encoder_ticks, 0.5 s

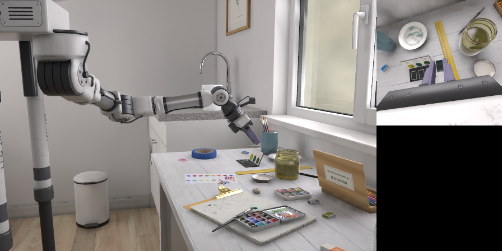R joints -77 70 79 84 118 59 -10, 849 349 116, 63 6 -77, 9 -100 0, 18. Torso joints 638. Base. Camera 482 -921 367, 9 99 -15, 100 -9 -1
1167,2841,2948,3005,3387,2719,1937,18,638,0,0,2048

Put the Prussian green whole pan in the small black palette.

1173,2802,2949,2842,3333,2637,2096,12,638,0,0,2048
